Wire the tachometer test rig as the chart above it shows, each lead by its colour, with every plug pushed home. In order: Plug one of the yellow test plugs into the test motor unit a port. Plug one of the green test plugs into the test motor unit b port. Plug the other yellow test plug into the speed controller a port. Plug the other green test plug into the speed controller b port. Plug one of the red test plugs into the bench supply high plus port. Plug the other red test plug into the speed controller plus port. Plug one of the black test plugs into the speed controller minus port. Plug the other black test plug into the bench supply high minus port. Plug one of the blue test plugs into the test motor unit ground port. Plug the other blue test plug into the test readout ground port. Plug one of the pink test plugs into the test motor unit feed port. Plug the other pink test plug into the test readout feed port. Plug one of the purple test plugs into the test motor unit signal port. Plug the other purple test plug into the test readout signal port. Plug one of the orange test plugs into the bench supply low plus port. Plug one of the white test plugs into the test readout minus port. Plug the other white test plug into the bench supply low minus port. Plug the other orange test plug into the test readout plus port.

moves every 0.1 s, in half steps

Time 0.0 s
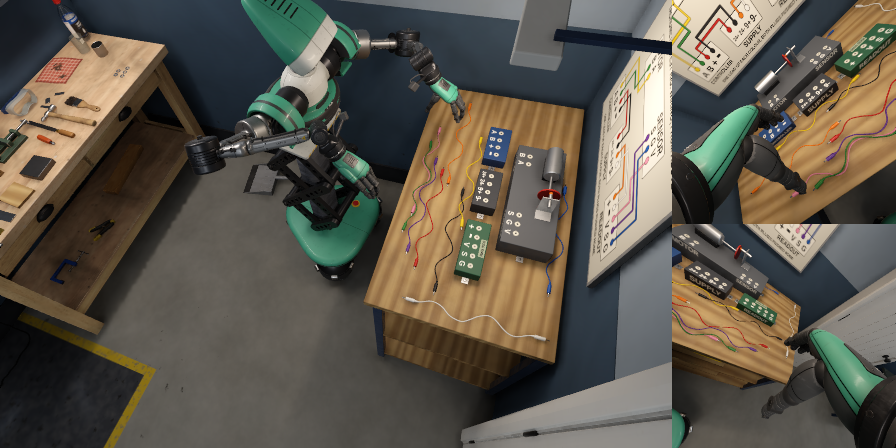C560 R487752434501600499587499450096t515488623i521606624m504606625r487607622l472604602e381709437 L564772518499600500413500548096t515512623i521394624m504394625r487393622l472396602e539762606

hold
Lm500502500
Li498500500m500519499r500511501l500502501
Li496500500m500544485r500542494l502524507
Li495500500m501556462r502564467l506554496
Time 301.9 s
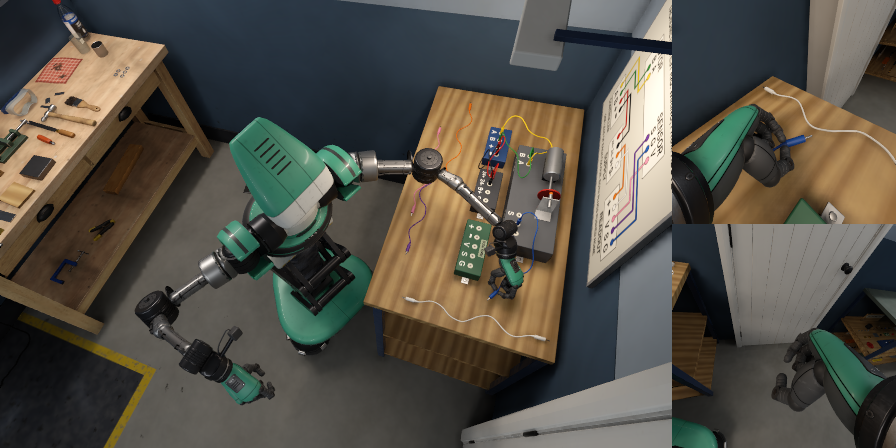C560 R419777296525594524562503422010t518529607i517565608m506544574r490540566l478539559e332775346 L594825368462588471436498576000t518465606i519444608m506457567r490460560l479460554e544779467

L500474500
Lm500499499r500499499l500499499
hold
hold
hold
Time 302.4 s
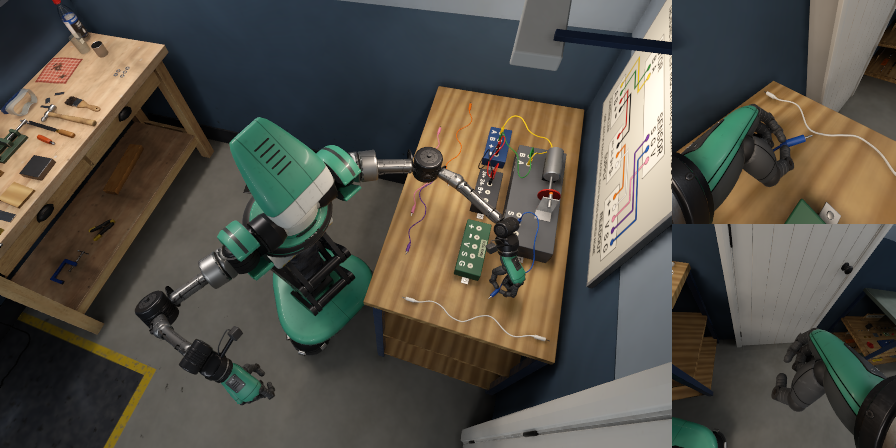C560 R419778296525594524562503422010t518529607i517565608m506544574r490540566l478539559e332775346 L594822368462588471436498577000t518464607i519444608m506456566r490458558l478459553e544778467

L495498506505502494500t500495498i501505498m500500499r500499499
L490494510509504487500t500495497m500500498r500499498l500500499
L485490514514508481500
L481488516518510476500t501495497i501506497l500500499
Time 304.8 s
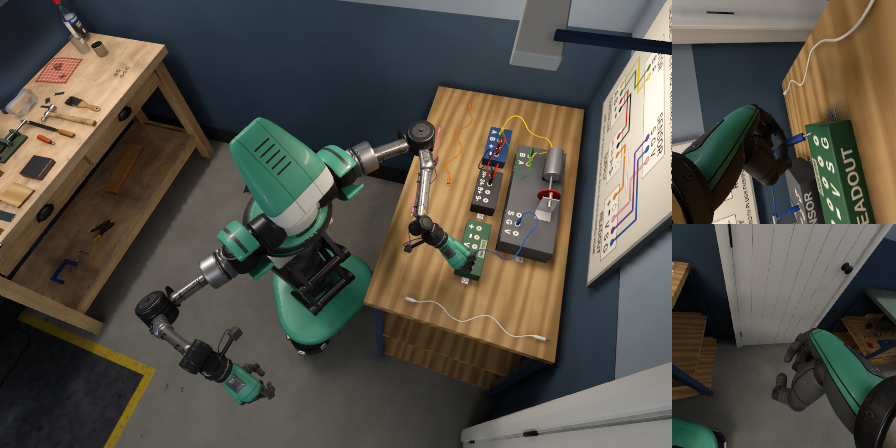C560 R419778296525594524562503422010t518529607i517565608m506544574r490540566l478539559e332775346 L573808392576562522472501596000t516462605i519447607m506455563r489457556l478459551e541768488

L480488520508510466500
L481492519508510466500
L492496511506508472500t503492496i502508495
L508500503504506481500t502495498i501505497
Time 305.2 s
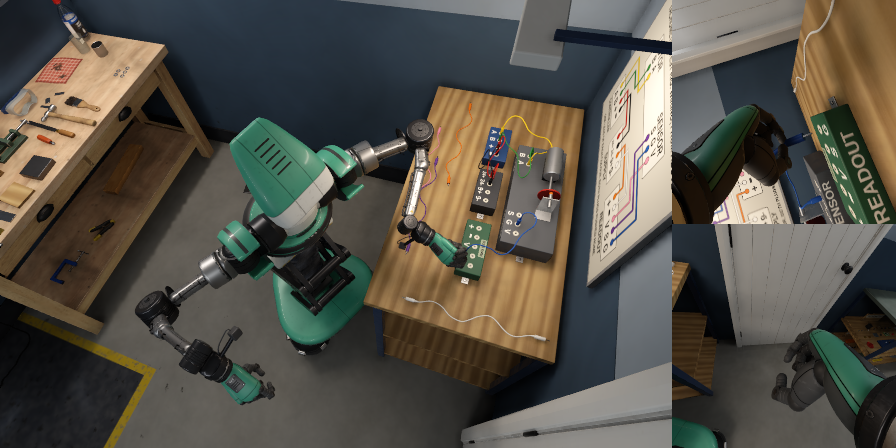C560 R419777296525594524562503422010t518529607i517565608m506544574r490540566l478539559e332775346 L571805395589541519479501598000t516462605i520447607m506455563r489457556l478459551e540770491

L525506493503502490500t502496498i500504498
L538512488502500494500
L538512485
L530508490
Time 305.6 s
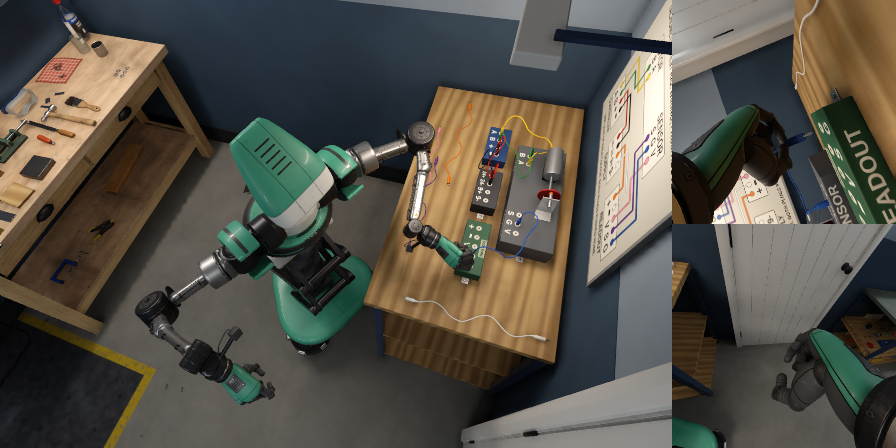C560 R419778296525594524562503422010t518529607i517565608m506544574r490540566l478539559e332775346 L577807393591536519479501598000t516462606i520447608m506455563r489457556l478459551e540771490

L516502495
hold
L500500500
hold
hold
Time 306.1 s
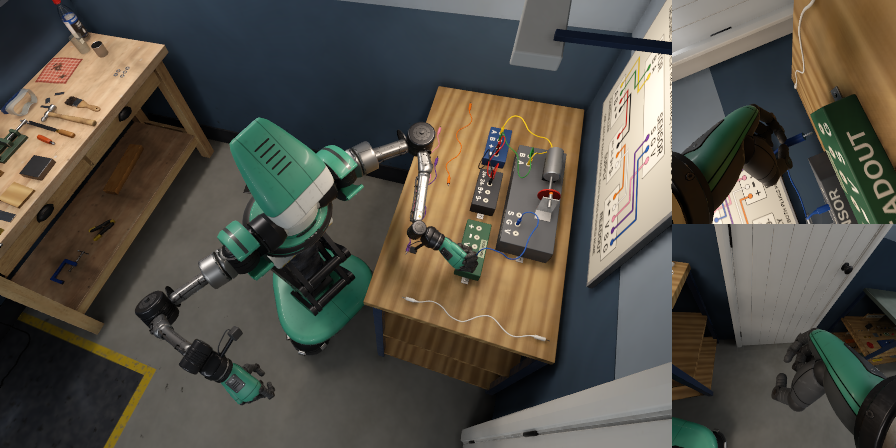C560 R419778296525594524562503422010t518529607i517565608m506544574r490540566l478539559e332775346 L579808393591536519480501598000t516462606i520447608m506455563r489457556l478459551e540771489

hold
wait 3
L502500501498500493500
L503502500495502486500
L506504499495502479500
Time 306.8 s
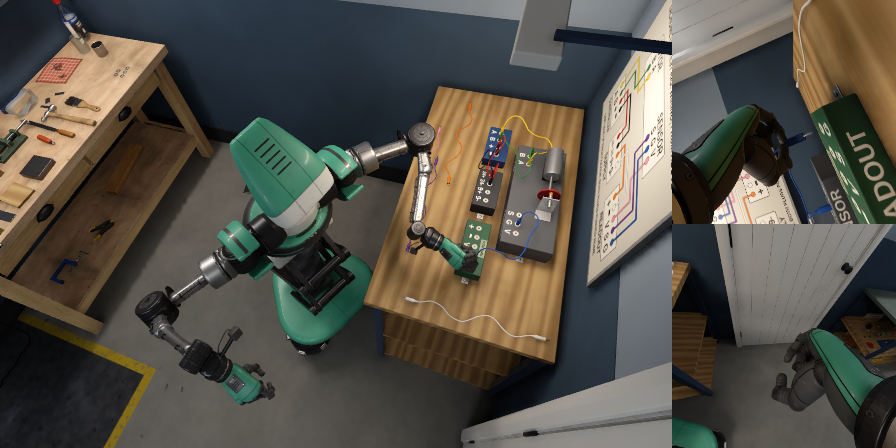C560 R419778296525594524562503422010t518529607i517565608m506544574r490540566l478539559e332775346 L580808393593532518480504598000t516462606i520447608m506455563r489457556l478459551e540772489

L507506498495500476500
L506506499494498478500e505504486
L504504498496500482500
hold
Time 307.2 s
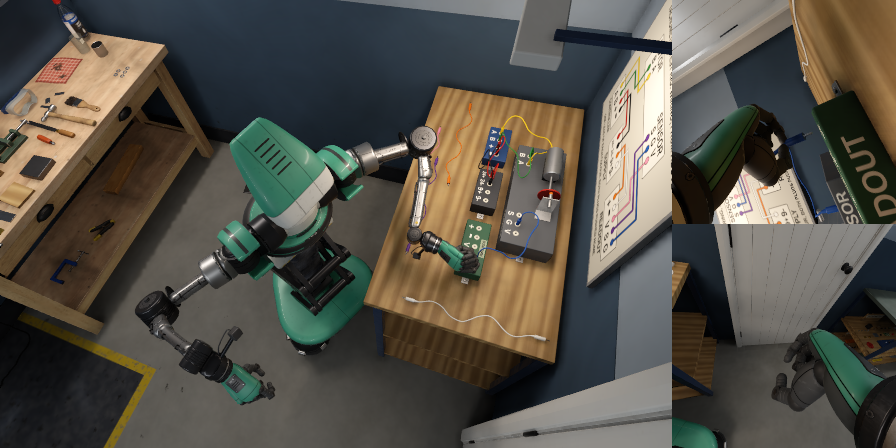C560 R419777296525594524562503422010t518529607i517565608m506544574r490540566l478539559e332775346 L581808392597518517481510598000t517462606i520447608m506455563r489457556l478459551e541773487

L500502500500500497500
hold
hold
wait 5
L500502500
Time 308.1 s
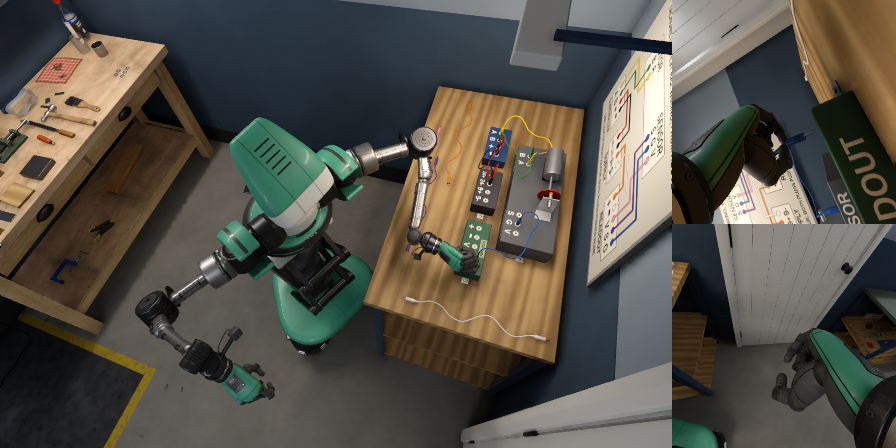C560 R419778296525594524562503422010t518529607i517565608m506544574r490540566l478539559e332775346 L581809392597517517481511598000t517462606i520447608m506455563r489457556l478459551e541773487

L499504502501500498500
L499506502
L500506500
L500506500
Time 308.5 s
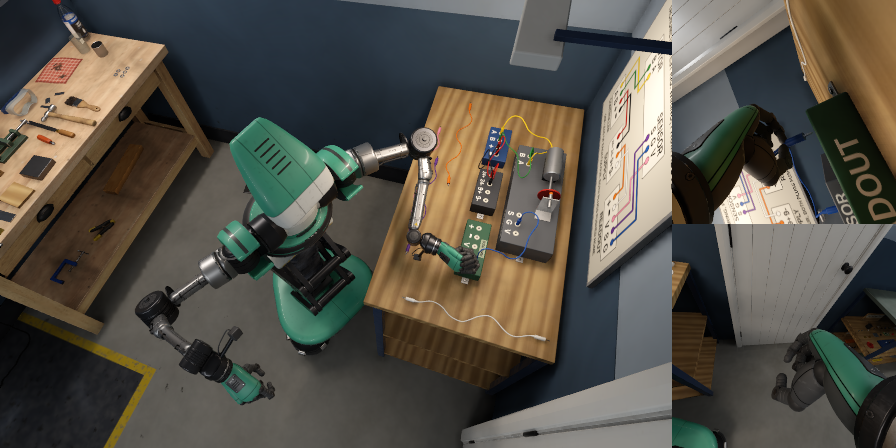C560 R419778296525594524562503422010t518529607i517565608m506544574r490540566l478539559e332775346 L581810392597516517481510598000t517462606i520447608m506455563r489457556l478459551e541774486

L499506502
L497508500
L497510500
hold
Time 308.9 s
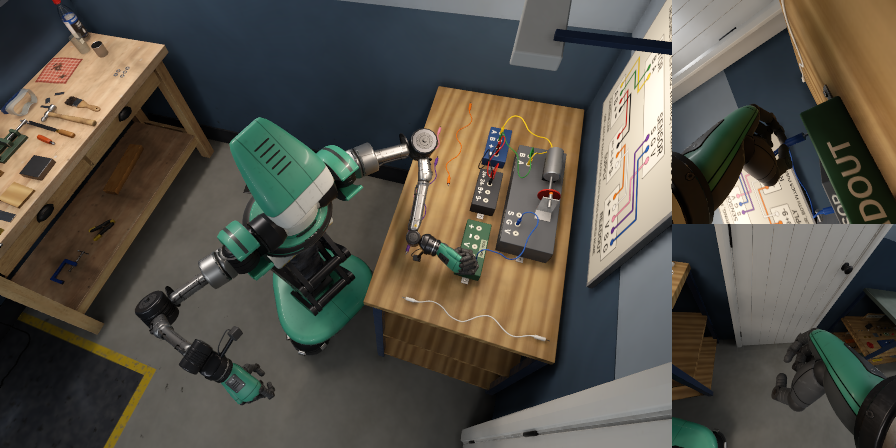C560 R419778296525594524562503422010t518529607i517565608m506544574r490540566l478539559e332775346 L581812392597516517481510598000t516462606i520447608m506455563r489457556l478459551e542774486

hold
hold
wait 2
L494500501
L490502500
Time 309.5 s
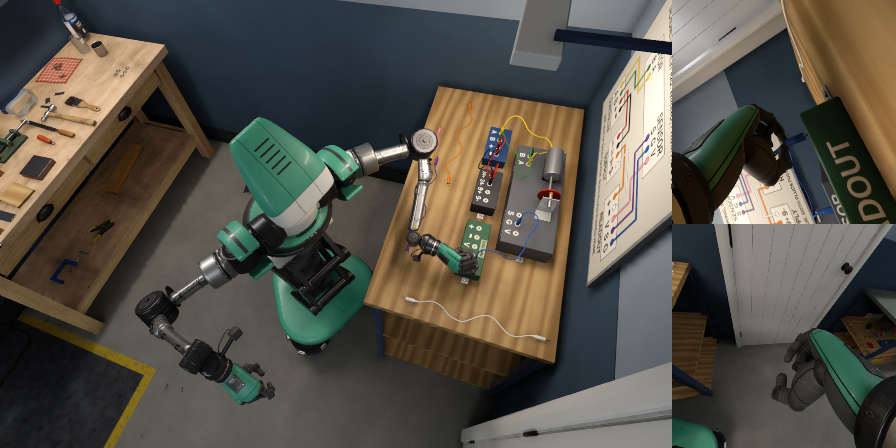C560 R419778296525594524562503422010t518529607i517565608m506544574r490540566l478539559e332775346 L580812392597516517481510598000t516462606i520447608m506455563r489457556l478459551e542774486

L487502501
L489504502t502494498i501506497
L493510502501500506500t502493497i501507496
L497516500502502511500t502492496i501508495
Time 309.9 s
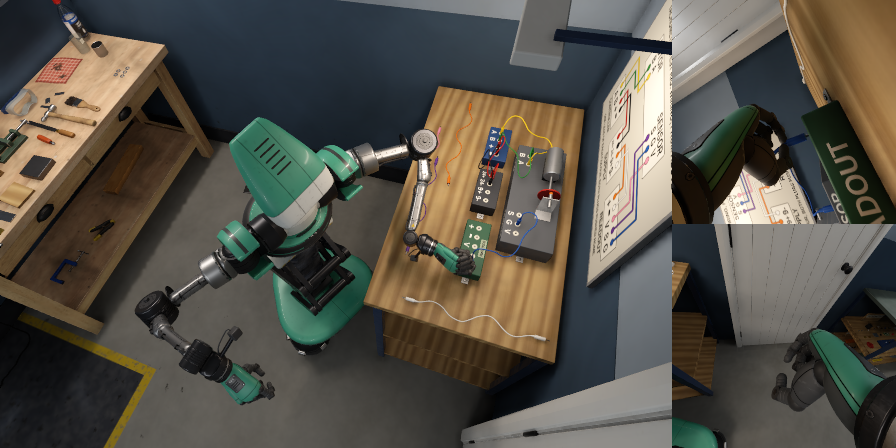C560 R419778296525594524562503422010t518529607i517565608m506544574r490540566l478539559e332775346 L578812392597516517481510598000t517462606i520446608m506455563r489457556l478459551e542774486

L500520500501502516500t502490495i501509495
L499522502503502517500t502489494i501510494
L499530504503500520500i499511493
L499540504505500521500
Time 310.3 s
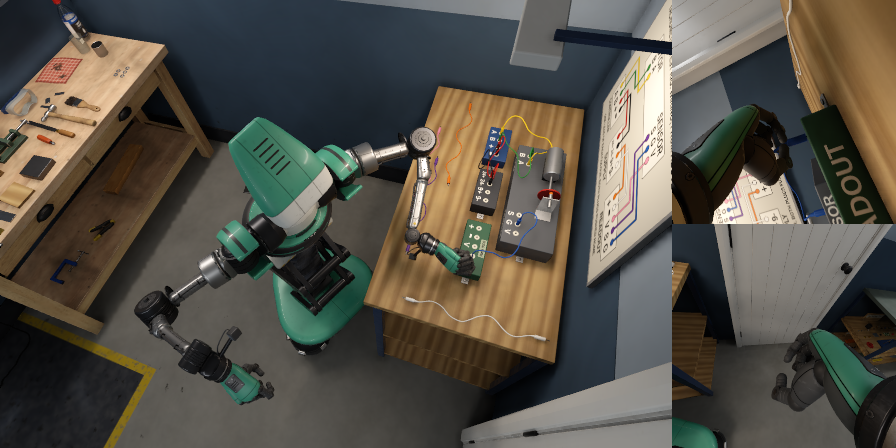C560 R419777296525594524562503422010t518529607i517565608m506544574r490540566l478539559e332775346 L578814392596525516481508598000t517462606i520446608m506455563r489457556l478459551e541774487

L500534500503502520500t503489493
L499540502505502521500
L499542502
L499540502
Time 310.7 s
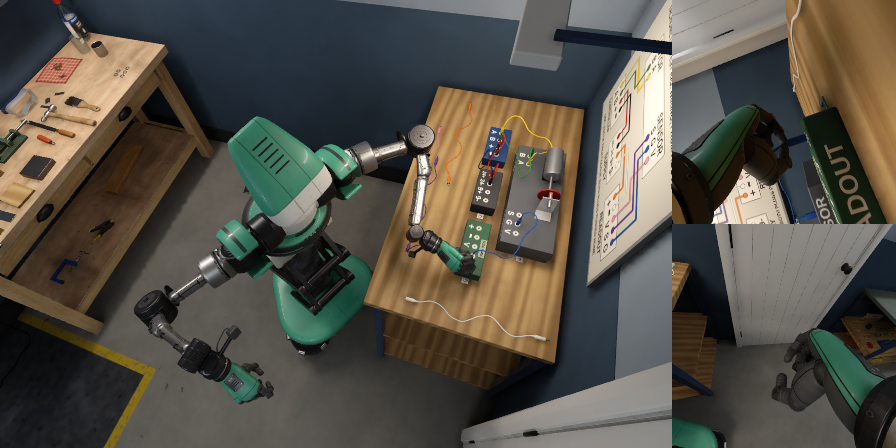C560 R418777297526594523562503422010t518529607i517565608m506544574r490540566l478539559e332774346 L579815392592535516481507598000t516462606i519446608m506455563r489457556l478459551e541773489

L497526500
L497510500
L497506500
hold
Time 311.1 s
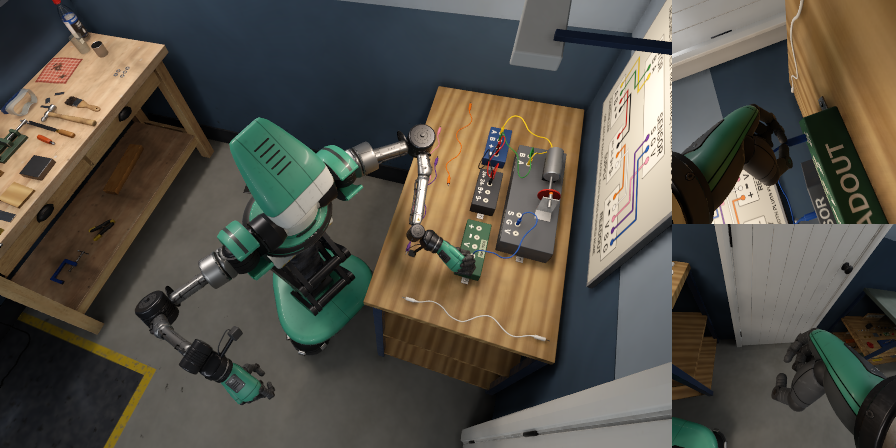C560 R419778296525594524562503422010t518529607i517565608m506544574r490540566l478539559e332775346 L579814392592537516481505598000t517462606i520446608m506455563r489457556l478459551e541773489

hold
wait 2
Lt502489494
Lt502492496i501507495m500501502r500501502l500501501
Lt501499498i500499498m500502507r500501504l501501503
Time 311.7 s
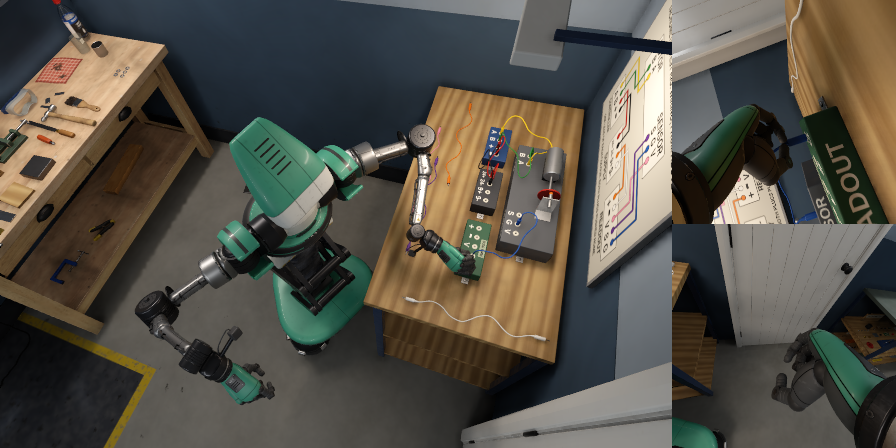C560 R419777296525594523562503422010t518529607i517565608m506544574r490540566l478539559e332775346 L579814392592537516481505598000t517462606i520446608m506455563r490457556l478459551e541773489

Lt501505500i499494499m500501507r501503507l501502507
Lt500506501i498493500m500500506r500502508l500501505
Lt500506501i498493501m500500506l500501503
L500504500502500501500t501504501i499497501r500500502l500500502
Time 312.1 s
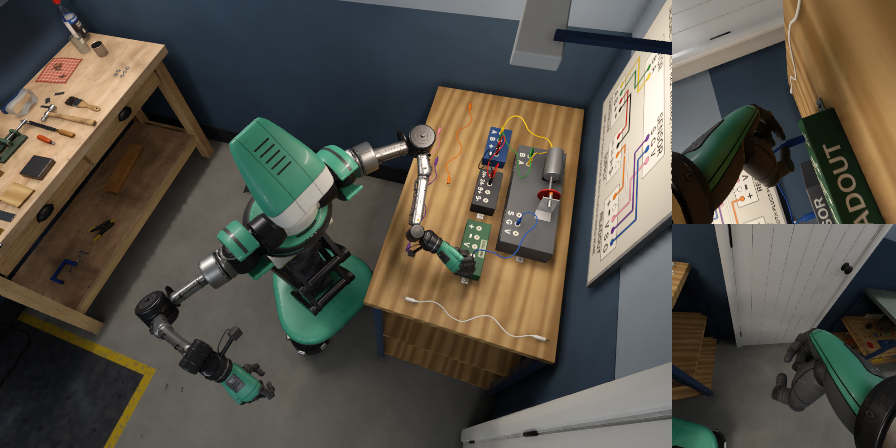C560 R419778296525594524562503422010t518529607i517565608m506544574r490540566l478539559e332775346 L578815392591537516481504598004t517467607i518439608m506456572r490460565l478461557e541773489

Lt500501500m500500502r500500501
L497498500t500499500i500501500m500500501r500500501l501500502
L487494498
L474486496e503490490
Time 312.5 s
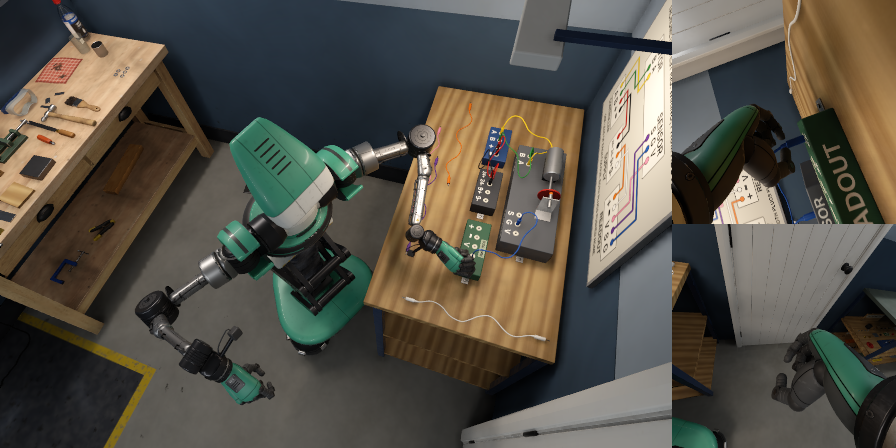C560 R419777296525594523562503422010t518529607i517565608m506544574r490540566l478539559e332775346 L577815392591538516481504598005t517468607i518439608m506457574r490460566l479461559e541773489

L458476494l500500501
L446468493499500502500t500503500i500497500
L448460497500496507500
L459452505498494513500
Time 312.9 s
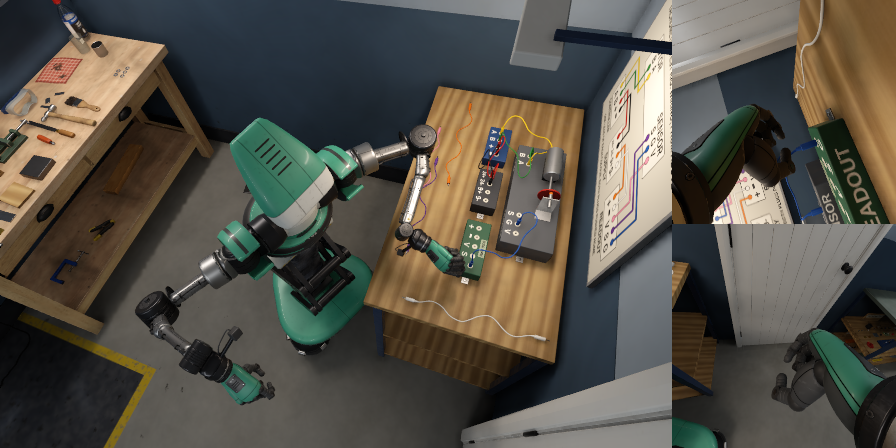C560 R419777296525594524562503422010t518529607i517565608m506544574r490540566l478539559e332775346 L567809391590539517480504598007t517469607i518437608m506457575r490460566l478461560e541770486

L477450515496492522500
L491452526496488526500
L500452530495486531500
L504454532494486532500
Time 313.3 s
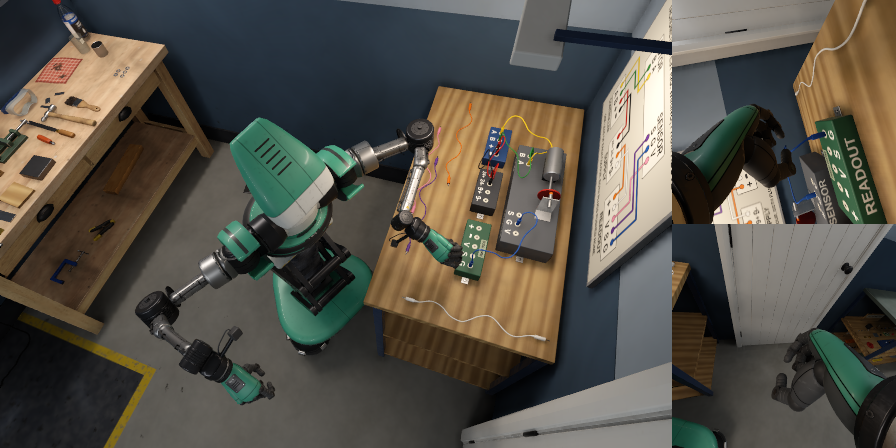C560 R419777296525594524562503422010t518529607i517565608m506544574r490540566l478539559e332775346 L564799396580556521473503596009t517470607i518436608m506457575r490460566l478461560e540767491

L505456534491486533500
L505458531490486530500
L504464525492488524500
L501472518494492518500
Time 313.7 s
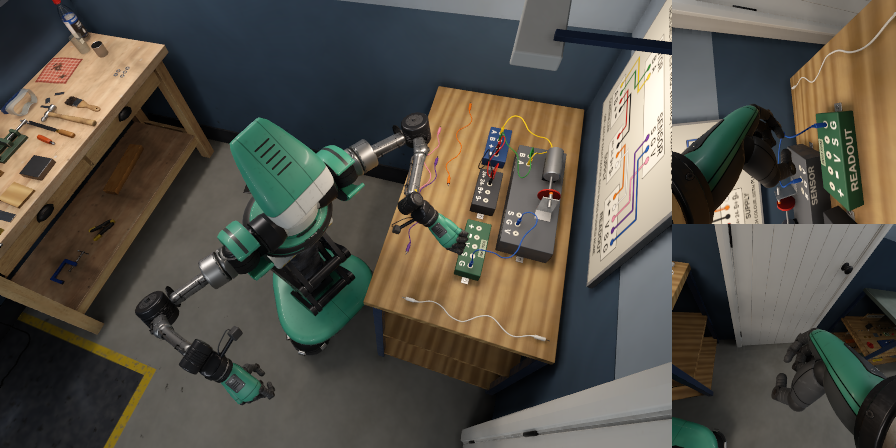C560 R419777296525594524562503422010t518529607i517565608m506544574r490540566l478539559e332775346 L564791402565573523464502593009t517470607i518436608m506457575r490460566l478461560e537766496

L502486511497496510500
hold
L500500500
hold
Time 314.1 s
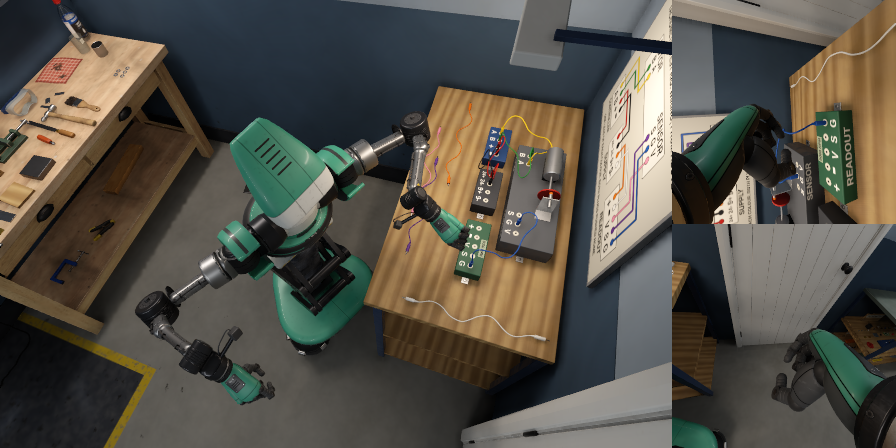C560 R419777296525594524562503422010t518529607i517565608m506544574r490540566l478539559e332775346 L564789403561576523462502592009t517470607i518436608m506457575r490460566l478461560e537766497

hold
hold
B500501502
B500504509
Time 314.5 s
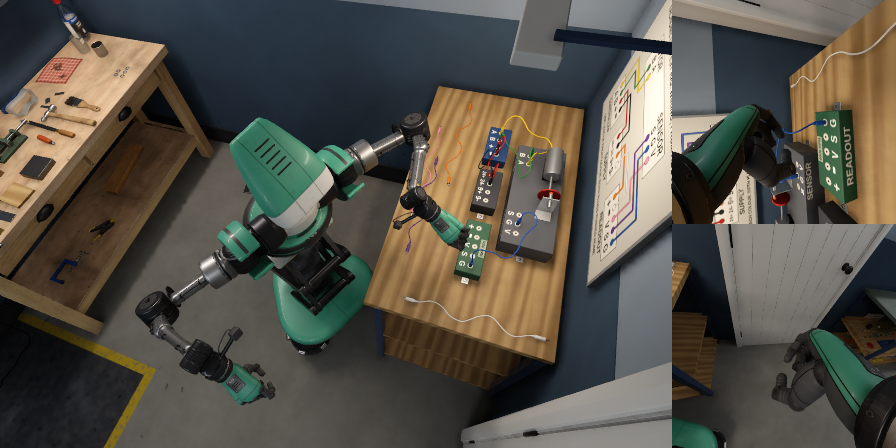C560 R420778296525594524562503422010t518529607i517565608m506544574r490540566l478539559e332775346 L564789404561576524461502592009t517470607i518436608m506457575r490460566l478461560e537766497

B500509520
B499515531
B499520541
B499524550
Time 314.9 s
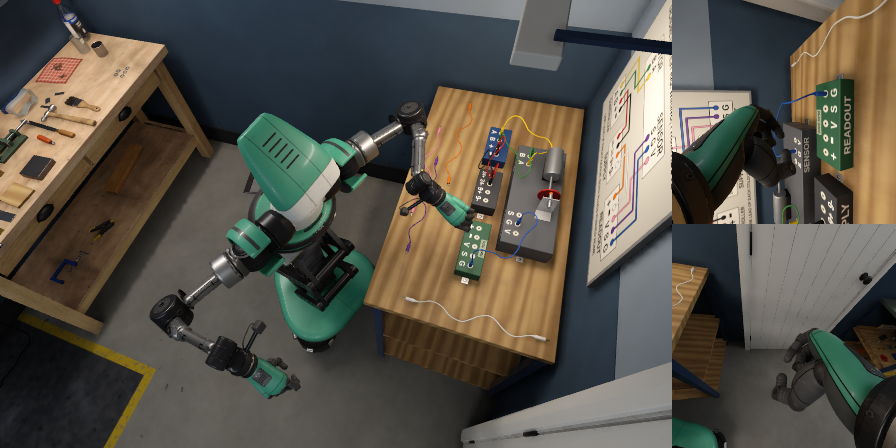C560 R439778302523594526570503429010t518529607i517565608m506544574r490540566l478539559e344775343 L571789423558576530453502588009t517470607i518436608m506457575r490460566l478461560e535766511

B498528558
B497531565
B497534571
B497536576
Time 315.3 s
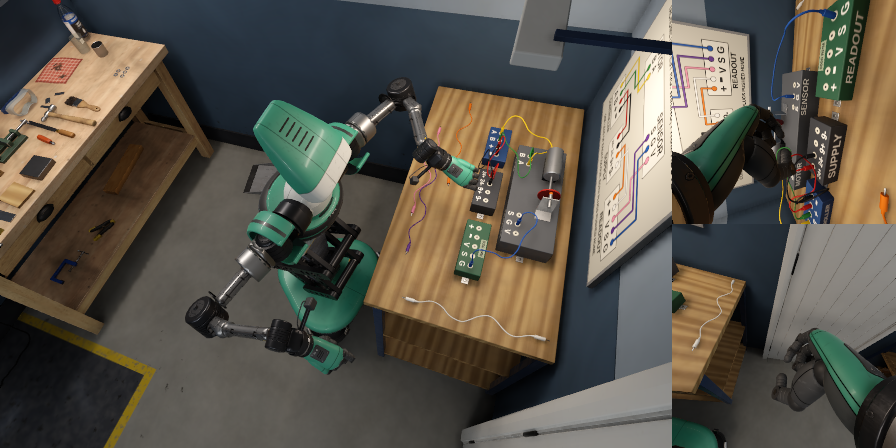C560 R474778318517594530582503444010t518529607i517565608m506544574r490540566l478539559e371775341 L580789463551576541436502577009t517470607i518436608m506457575r490460566l478461560e529766541

B497538580
B496538582
B496539583
B496539582
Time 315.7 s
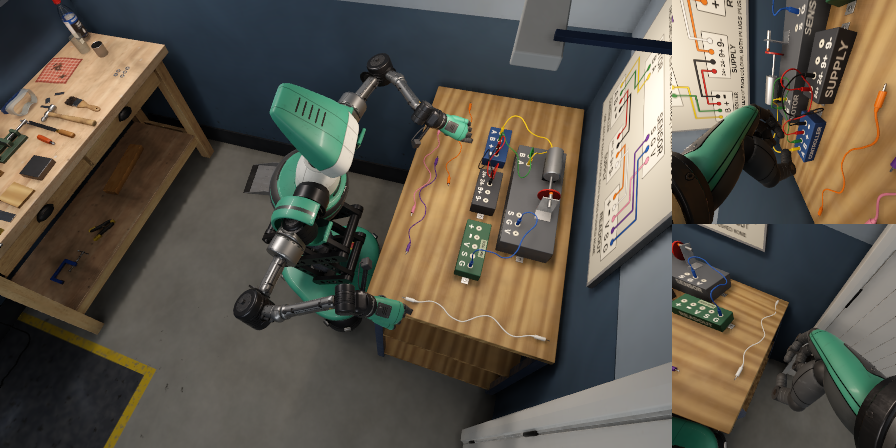C560 R507778344510594533592503462010t518529607i517565608m506544574r490540566l478539559e406775345 L581790508541576550422502562009t517470607i518436608m506457575r490460566l478461560e512766577

B497538580
B497536576
B497533571
B498530565
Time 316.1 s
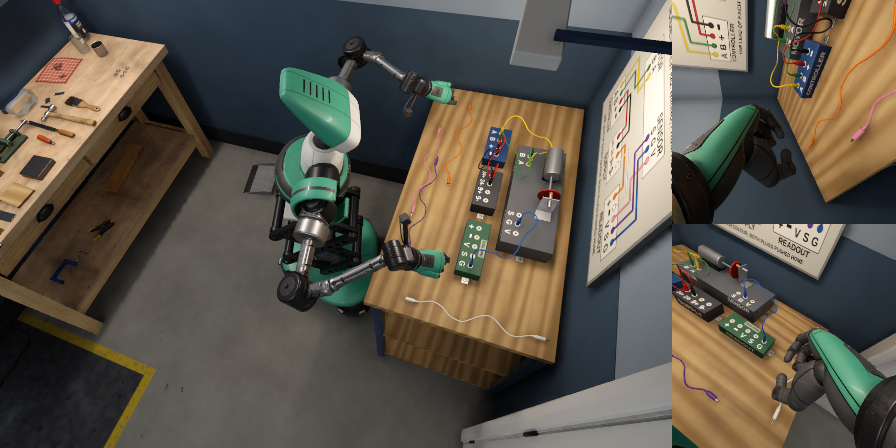C560 R539777382502594534599503486010t518529607i517565608m506544574r490540566l478539559e438775356 L570790559528576559409502541009t517470607i518436608m506457575r490460566l478461560e488766606

B498527557
B499523549
B499519539
B500514530
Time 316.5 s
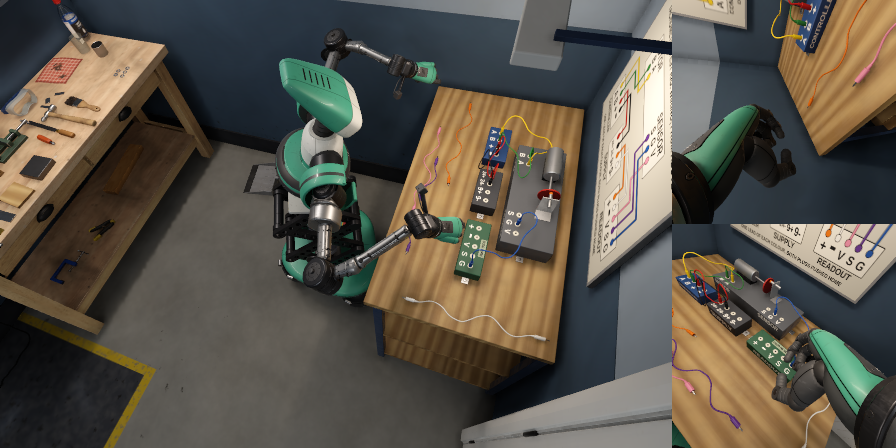C560 R551777406497594534600503499010t518529607i517565608m506544574r490540566l478539559e456775367 L558790585520576562404502528009t517470607i518436608m506457575r490460566l478461560e470766622

B500509519
B500504509
hold
hold
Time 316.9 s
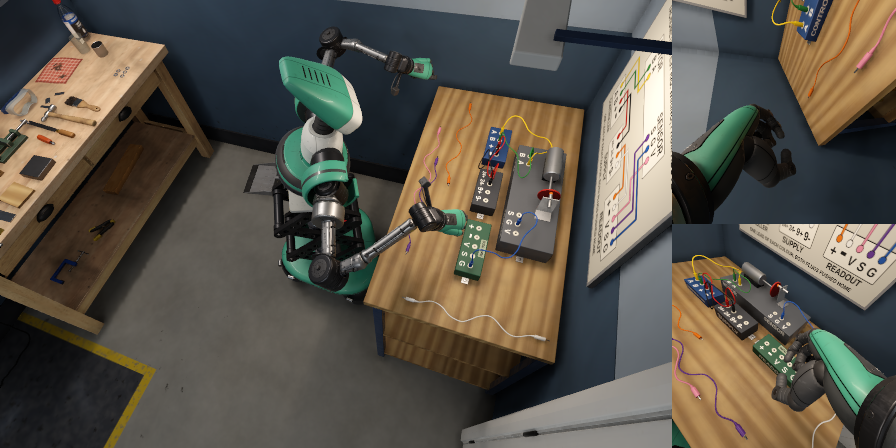C560 R553778410497594534600503502010t518529607i517565608m506544574r490540566l478539559e461775370 L556790589518576563403502526009t517470607i518436608m506457575r490460566l478461560e465766625

hold
hold
hold
hold
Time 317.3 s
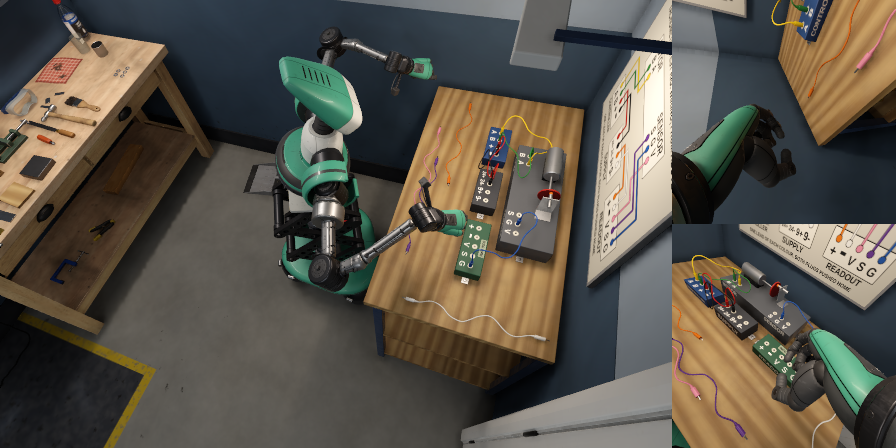C560 R553777410497594534600503502010t518529607i517565608m506544574r490540566l478539559e461775370 L556790589518576563403502526009t517470607i518436608m506457575r490460566l478461560e465766625

hold
R502506521500502500500 L495496504493498502500
R503514547502504501500 L490494510486494505500
R504524572502506501500 L484490515478490506500
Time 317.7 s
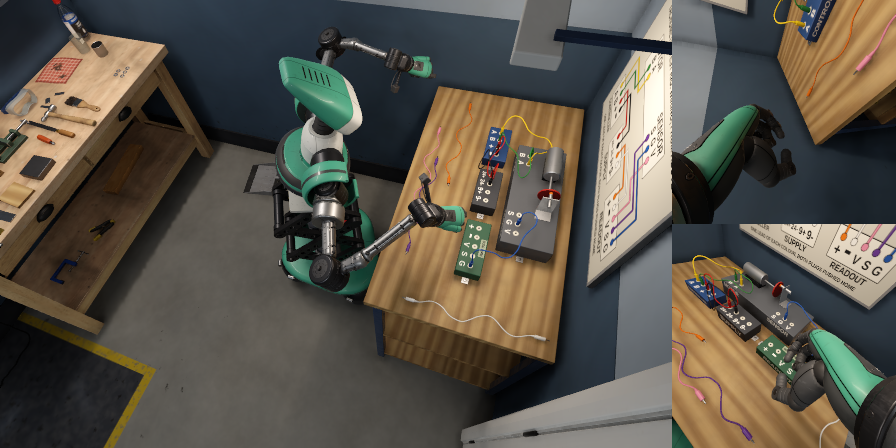C560 R554780416497594535600503500010t518529607i517565608m506544574r490540566l478539559e461774370 L555789590515580558403501523009t517470607i518436608m506457575r490460566l478461560e464766625

R507528589503508500500 L480488517472488507500
R507532599503508500500 L477486521470486508500
R507532602503508500500 L477484521468486506500
R507532602503508500500 L476484522468486506500
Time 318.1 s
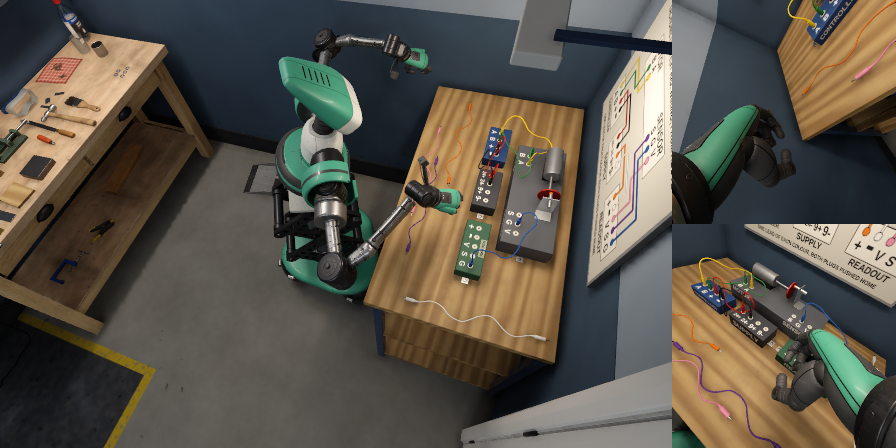C560 R555785434499593536600503495010t518529607i517565608m506544574r490540566l478539559e467773370 L550787593507590542401501515009t517470607i518436608m506457575r490460566l478461560e459767626

R507532602503510500500 L476486522468486506500
R507534602503510500500 L477486521469486505500
R507532602503508500500 L477486521468486504500
R507532602503508500500 L477486521468486504500
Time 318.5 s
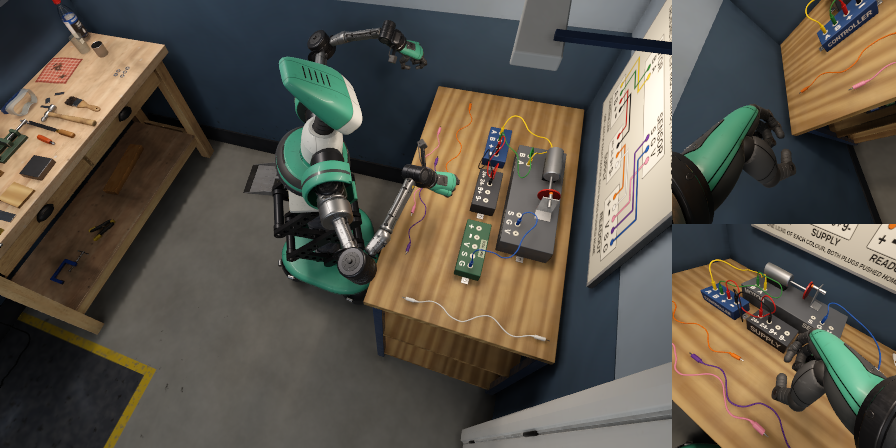C560 R557792456501593538599503489010t518529607i517565608m506544574r490540566l478539559e482771373 L545784597501598521400500505009t517470607i518436608m506457575r490460566l478461560e452769627

R506532601504510498500e588486532 L476486522468486504500
R506532601504510498500 L476486522467486501500
R507532602503510500500 L476486522467486501500
R507534602504508501500 L475486521468486499500
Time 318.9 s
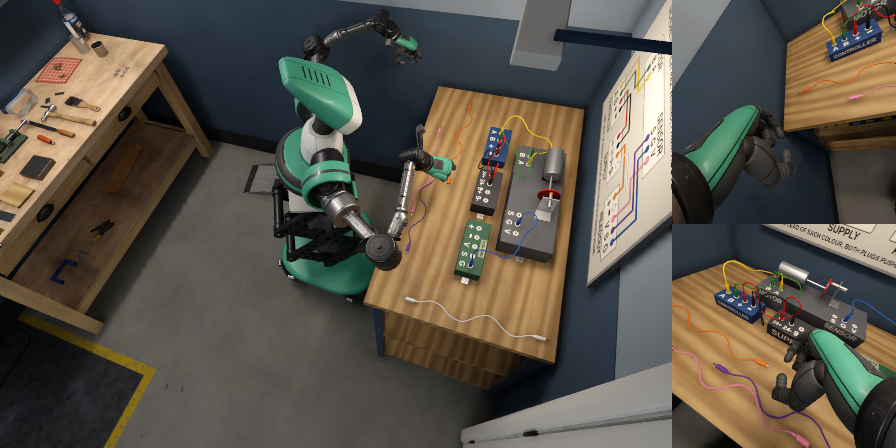C560 R558799477505592539598503482010t518529607i517565608m506544574r490540566l478539559e502769383 L540781600499600497400499495009t517470607i518436608m506457575r490460566l478461560e446772627

R509532600504508501500 L476486520468484499500
R509532600503510500500 L477486521468486499500
R507532602503510500500e580500591 L479486519470486498500
R506532604504508498500e569498595 L481490516475488497500
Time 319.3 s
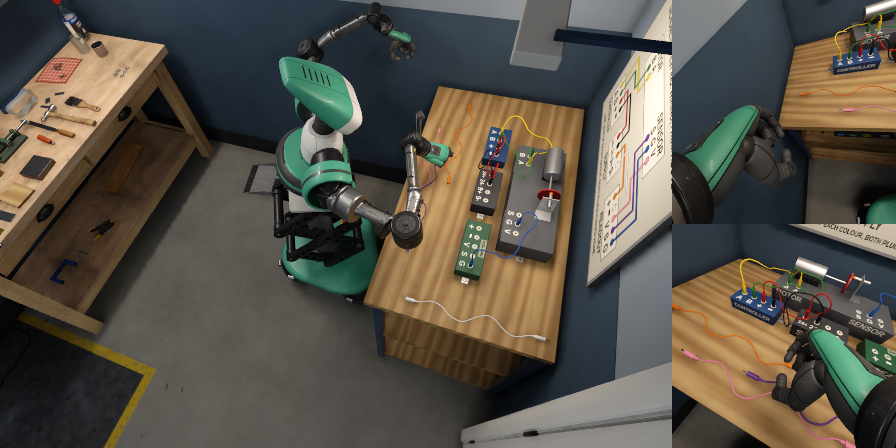C560 R560807502507591541597503476010t518529607i517565608m506544574r490540566l478539559e521769400 L535778604503596472401498483009t517470607i518436608m506457575r490460566l478461560e439775626

R507532602504508498500 L486492512481492499500
R506532601503510500500 L492496507490496500500
R507532602503510500500
R507532602503508500500e533514608
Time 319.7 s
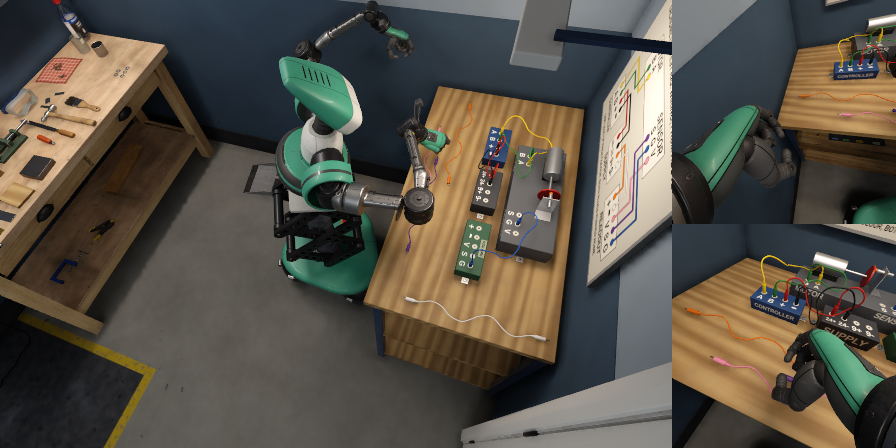C560 R562813521510590542595503470010t518529607i517565608m506544574r490540566l478539559e532771422 L533777605504594466402497481009t517470607i518436608m506457575r490460566l478461560e436777625

R507534599504508498500e523512604 Le503506500
R506534591502508497500
R505536578501508498500
R504532552
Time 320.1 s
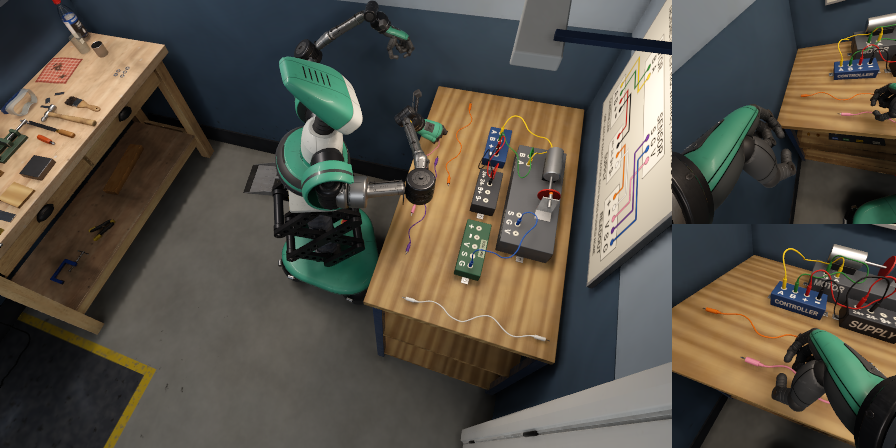C560 R563821542514589543593503464010t518529607i517565608m506544574r490540566l478539559e536775443 L533778605504594466402497481009t517470607i518436608m506457575r490460566l478461560e437777626

R503528527503502500500
R500516510
hold
hold
hold
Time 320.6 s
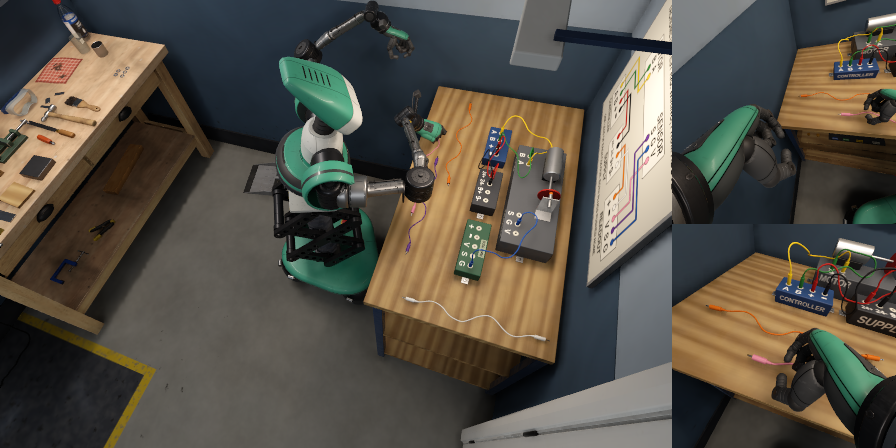C560 R563824544514589544593503464010t518529607i517565608m506544574r490540566l478539559e535777447 L533777605504594466402497481009t517470607i518436608m506457575r490460566l478461560e437777626

hold
R506506505
R516514512500502500500
R523522519
R525526523501502498500e497508525
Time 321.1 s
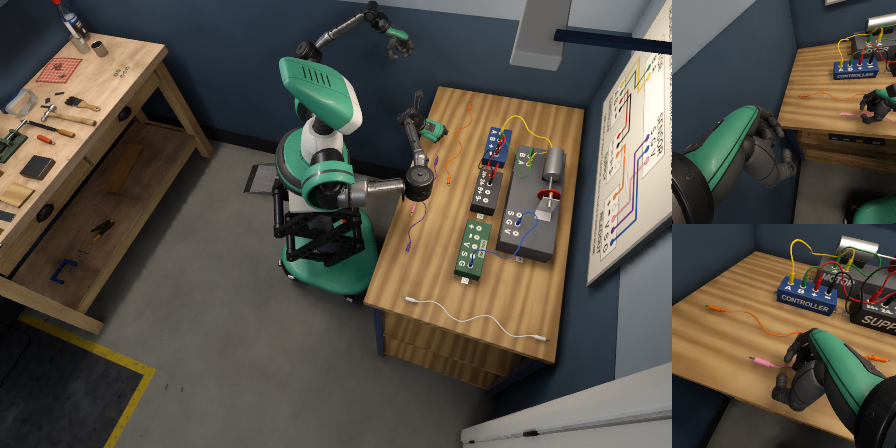C560 R566827546514589544593503463010t518529607i517565608m506544574r490540566l478539559e535779449 L533777605504594466402497481009t517470607i518436608m506457575r490460566l478461560e437777626

R523530522501502498500e497508525
R517528517
R510526510
R506522505
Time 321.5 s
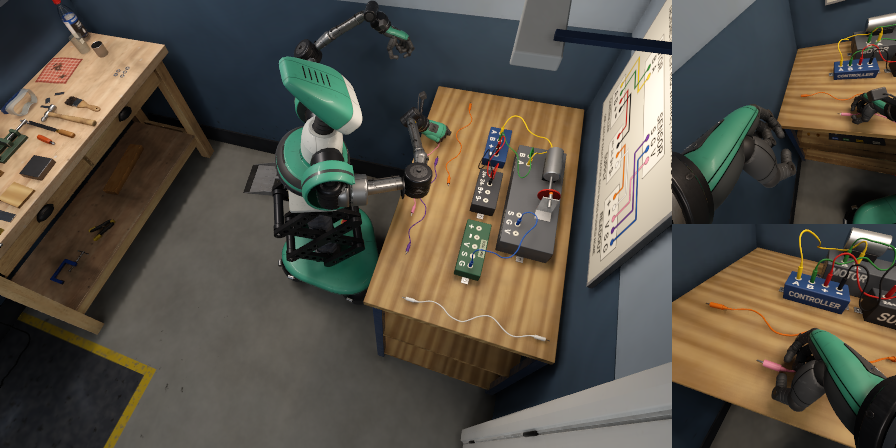C560 R570833550515589544593503463010t518529607i517565608m506544574r490540566l478539559e535781453 L533778605504594466402497481009t517470607i518436608m506457575r490460566l478461560e437777626

R503518500
R500512500
R500506500
hold
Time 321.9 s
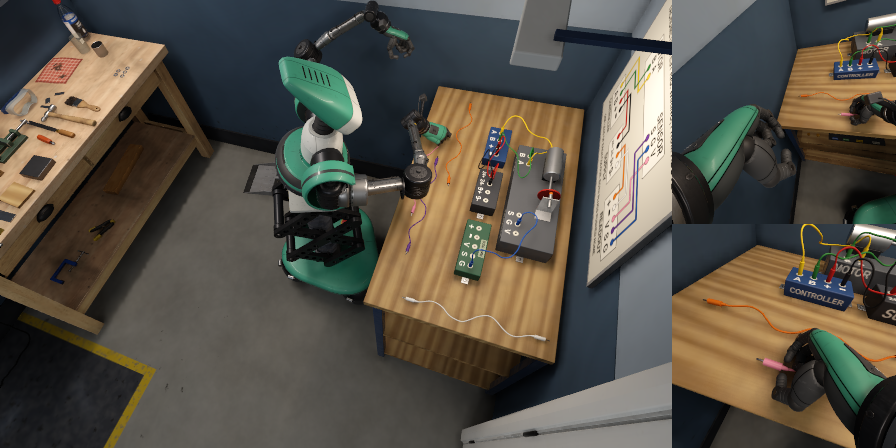C560 R571836550516588544593502463010t518529607i518564608m506544574r490540566l478539559e534782454 L533777605504594466402497481009t517470607i518436608m506457575r490460566l478461560e437777626

hold
Rt500505500i501495500
L500500500
hold
Rt500502500i500496501
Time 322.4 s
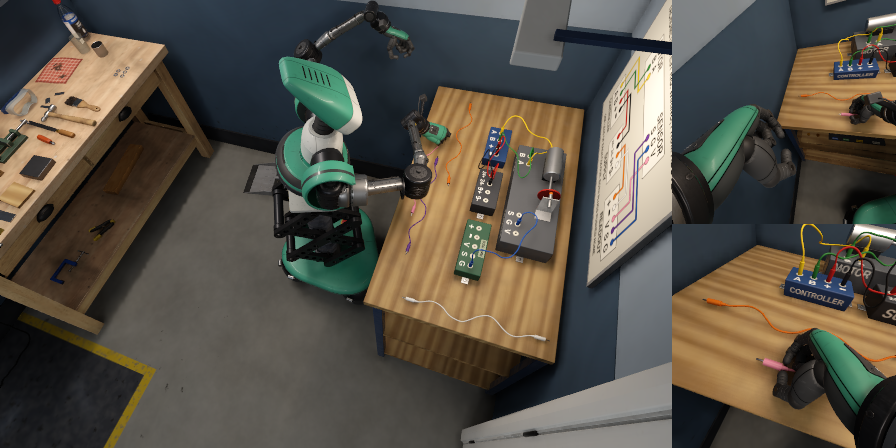C560 R571836550516589544593502462003t518534607i519560607m506544574r490540566l478539559e534783454 L533778605504594466402497481009t517470607i518436608m506457575r490460566l478461560e436777626

Ri500496501
Rt500502500i500496501
Rt500503500i500495500
Rt500503500i501495500
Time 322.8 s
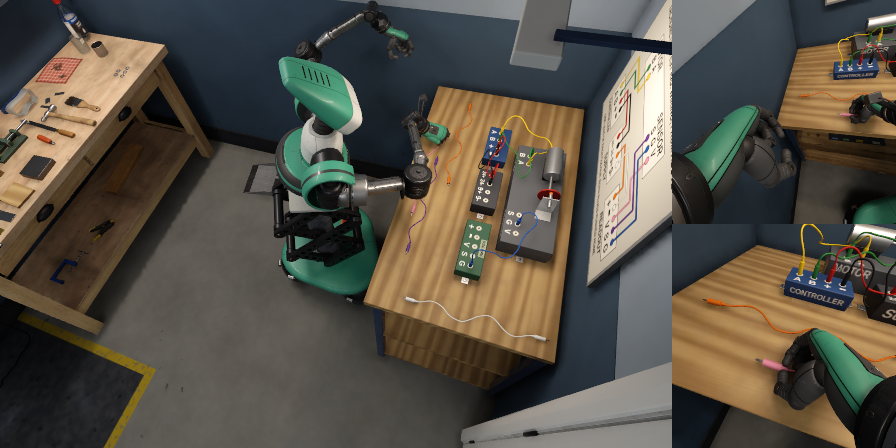C560 R571836550516589544593502463000t518535607i519556608m506544574r490540566l478539559e534783454 L533777605504594466402497481009t517470607i518436608m506457575r490460566l478461560e436777626

Rt500500499i500499499
Rt501503497i501496497m500500499r500500499l500500499
Rt501506495i501494495m500500497r500500497l501500497
Rt501509496i502492496
